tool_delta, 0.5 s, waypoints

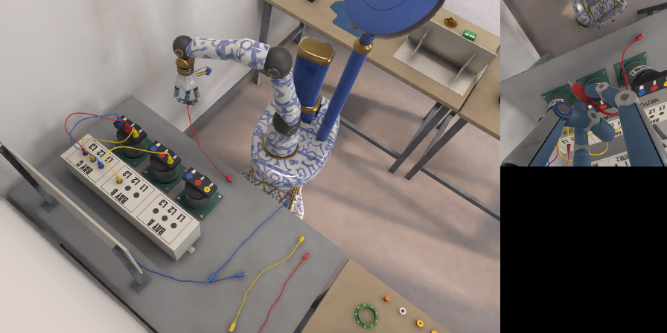R -140 1196 936, 1 99 -13, 0 -13 -99, 19, tips 0 28 100, 14 3 145, -11 1 142. Base. Camera 1488, 7 87 48, 100 -8 0

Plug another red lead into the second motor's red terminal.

R444585560436493515485t500500500i486498494m514500493 B500500500
